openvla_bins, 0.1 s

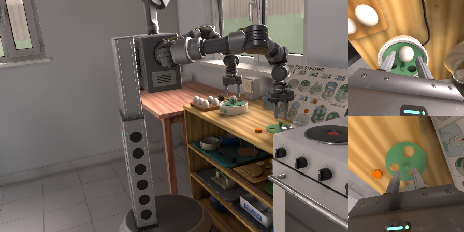R 512 -3 1620, 9 96 27, 100 -9 -1, 32. L 352 -120 2015, 10 96 27, 98 -5 -17, 55. Base. Camera 557, -9 -96 -27

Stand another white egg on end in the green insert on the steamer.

128 128 128 128 128 128 75 118 119 133 129 137 130 127 128 128 128
